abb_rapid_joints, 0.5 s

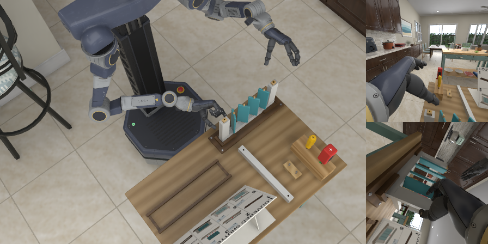R joints 67 23 -124 99 -49 -21 -9, 466 40 146, 96 0 -28, 1 100 3, 30, tips 15 16 124, 15 78 125, 7 43 74, -10 40 66, -21 39 59. L joints 94 34 -66 120 53 -53 30, 500 323 362, 63 -46 -63, -77 -45 -44, 96, tips 15 12 123, 21 -106 124, 4 -106 125, -13 -107 122, -28 -104 102. Torso joints 611. Base. Camera 1029 -437 1779, -37 20 -91, 62 78 -8
T_ROB_R: MoveAbsJ [66.9,22.6,-123.8,98.7,-48.7,-21.0,-8.7], vmax, fine, tool0;
T_ROB_R: g_MoveTo 30.0;
T_ROB_R: Set_thumb [15.1,15.6,124.2];
T_ROB_R: Set_index [14.6,77.8,125.4];
T_ROB_R: Set_middle [6.6,43.5,74.5];
T_ROB_R: Set_ring [-9.7,40.3,66.0];
T_ROB_R: Set_little [-21.2,38.8,59.4];
T_ROB_L: MoveAbsJ [93.8,33.8,-65.5,119.9,53.3,-52.5,30.2], vmax, fine, tool0;
T_ROB_L: g_MoveTo 96.0;
T_ROB_L: Set_thumb [15.0,12.0,123.1];
T_ROB_L: Set_index [21.1,-105.7,124.2];
T_ROB_L: Set_middle [4.0,-106.2,125.3];
T_ROB_L: Set_ring [-12.5,-106.9,121.6];
T_ROB_L: Set_little [-28.2,-104.4,102.2];
Set_torso [611.0];
Set_base [0.0,0.0,0.0];

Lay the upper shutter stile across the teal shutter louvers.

T_ROB_R: MoveAbsJ [76.3,24.7,-132.3,112.8,-43.6,-33.6,0.1], vmax, fine, tool0;
T_ROB_R: g_MoveTo 29.9;
T_ROB_R: Set_thumb [15.2,15.5,124.2];
T_ROB_R: Set_index [14.7,78.0,125.4];
T_ROB_R: Set_middle [6.6,43.5,73.7];
T_ROB_R: Set_ring [-9.7,40.3,66.1];
T_ROB_R: Set_little [-20.9,39.0,58.6];
T_ROB_L: MoveAbsJ [93.7,33.8,-65.5,119.9,53.3,-52.5,30.3], vmax, fine, tool0;
T_ROB_L: Set_thumb [15.0,11.9,123.1];
T_ROB_L: Set_index [21.1,-105.6,124.2];
Set_base [-0.1,0.0,0.0];
